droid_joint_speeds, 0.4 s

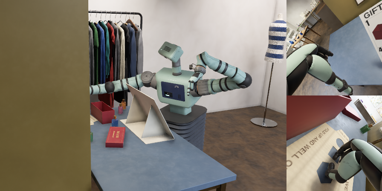R joints 56 65 -20 49 135 -106 -47, 582 -472 -3, 0 0 -100, 39 92 0, 4, tips 15 27 90, 15 50 91, 5 37 55. L joints 110 98 -55 116 -119 106 -167, 482 300 308, 0 0 -100, -100 0 0, 61, tips 13 11 103, 13 -89 104, 5 -37 62. Torso joints 140. Base. Camera 1916 923 707, -80 -53 -27, -56 83 3

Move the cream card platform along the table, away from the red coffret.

[0.23, 0.07, -0.04, -0.08, 0.11, -0.24, 0.19, 1.00, 0.000, 0.000, 0.000, 0.000, 0.000, 0.000, 0.000, 0.003, -0.005, 0.00, 0.01, 0.00, 0.00, 0.01, 0.00, 0.00, 0.25, 0.000, 0.000, 0.000, 0.000, 0.000, 0.000, 0.000, 0.000, 0.000, 0.000, 0.000, 0.000, 0.000]
